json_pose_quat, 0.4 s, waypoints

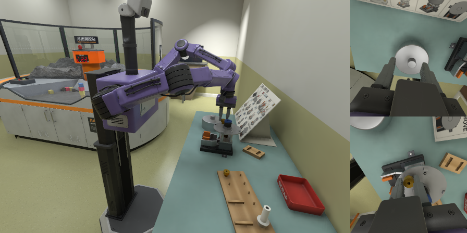R 525 66 152, 0 0 -100, 99 -10 0, 24. L 520 282 181, 0 0 -100, -1 -100 0, 56. Base. Camera 466 -782 507, -22 89 -40, 97 24 2
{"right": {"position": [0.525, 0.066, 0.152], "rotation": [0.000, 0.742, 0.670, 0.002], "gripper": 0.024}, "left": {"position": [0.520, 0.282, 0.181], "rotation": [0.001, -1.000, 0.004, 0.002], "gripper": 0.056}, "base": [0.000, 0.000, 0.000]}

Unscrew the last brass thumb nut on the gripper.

{"right": {"position": [0.525, 0.066, 0.153], "rotation": [0.000, 0.312, 0.950, 0.001], "gripper": 0.000}, "left": {"position": [0.520, 0.281, 0.182], "rotation": [0.000, -1.000, 0.000, 0.000]}, "base": [0.000, 0.000, -0.001]}
